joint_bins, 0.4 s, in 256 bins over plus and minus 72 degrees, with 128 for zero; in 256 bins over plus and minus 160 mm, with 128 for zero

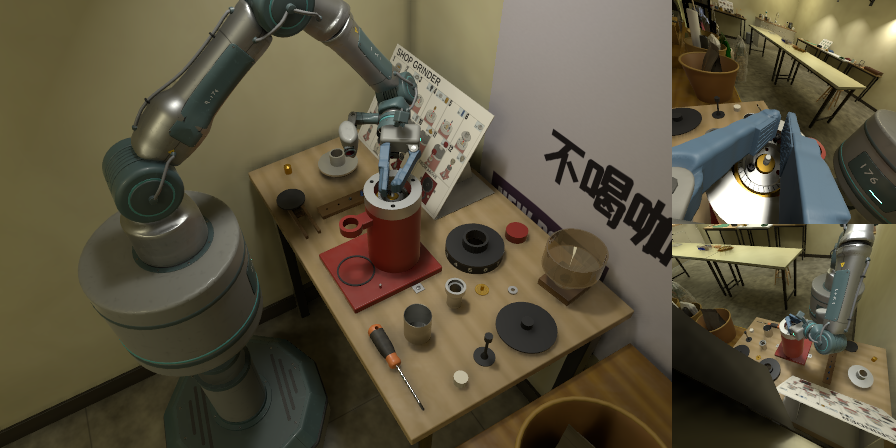R joints -12 48 97 -47 95 -27, 486 -93 256, -45 -84 -31, -88 47 2, 7. Torso joints 201. Base. Camera 206 -814 980, 15 67 -73, 94 -32 -10

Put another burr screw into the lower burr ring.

128 129 128 128 127 129 19 128 128 128 128
